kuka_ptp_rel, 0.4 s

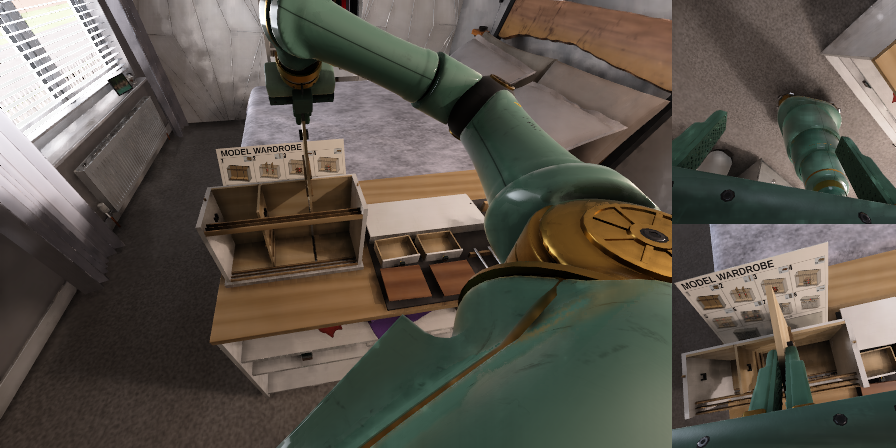R joints 87 56 -63 106 107 -132 121, 526 -363 1250, 45 -30 -84, -55 -83 0, 6. L joints 92 61 -85 120 129 -114 97, 390 269 1133, 0 0 -100, 0 -100 0, 110. Torso joints 443. Base. Head -43 46. Camera 94 -55 1482, 51 -47 -72, -68 -73 0

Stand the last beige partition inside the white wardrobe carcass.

R: PTP_REL {A1 -8.54, A2 1.40, A3 0.01, A4 2.55, A5 -10.38, A6 8.55, A7 -2.81}
R: GRIP(0.0)
